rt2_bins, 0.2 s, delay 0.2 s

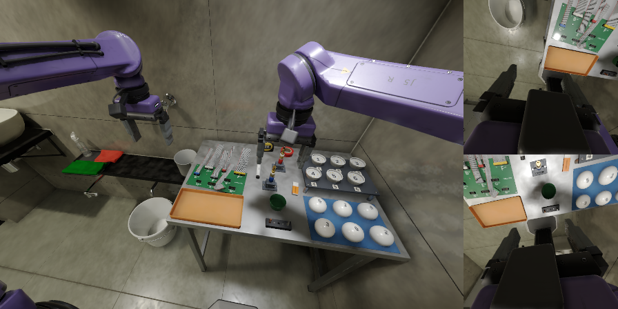R 455 -64 262, 0 0 -100, 0 -100 0, 94. L 485 304 269, 0 0 -100, 0 -100 0, 94. Camera 133 13 558, 73 11 -67, 15 -99 0

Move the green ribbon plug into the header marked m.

0 128 128 128 128 128 128 0 129 124 125 128 128 140 109
